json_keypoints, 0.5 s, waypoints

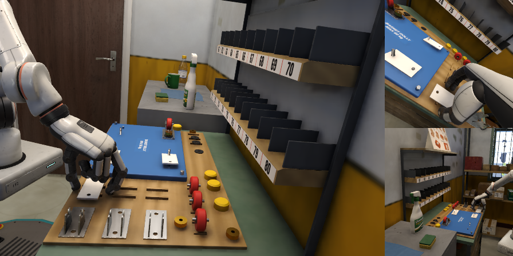R 526 -135 32, 1 -1 -100, 94 34 0, 65, tips 22 23 176, 34 109 178, 9 109 178, -14 57 94, -30 55 85. Base. Camera 888 -692 423, -20 93 -31, 96 24 12
{"arm": {"points": [525.7, -134.0, 151.8, 486.6, -149.1, 31.7, 566.2, -120.2, 32.0], "thumb": [21.7, 23.2, 176.4], "index": [33.6, 109.4, 178.1], "middle": [8.8, 109.1, 177.7], "ring": [-13.8, 56.8, 93.7], "little": [-30.1, 55.3, 84.7]}, "base": [0.0, 0.0, 0.000]}

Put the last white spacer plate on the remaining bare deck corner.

{"arm": {"points": [524.6, -134.2, 149.3, 491.0, -147.6, 29.0, 560.8, -122.5, 29.7], "thumb": [21.7, 28.3, 176.4], "index": [33.6, 104.4, 178.1], "middle": [8.8, 103.1, 177.7], "ring": [-13.9, 56.6, 94.0], "little": [-29.8, 55.3, 84.7]}, "base": [0.3, 0.5, 0.000]}
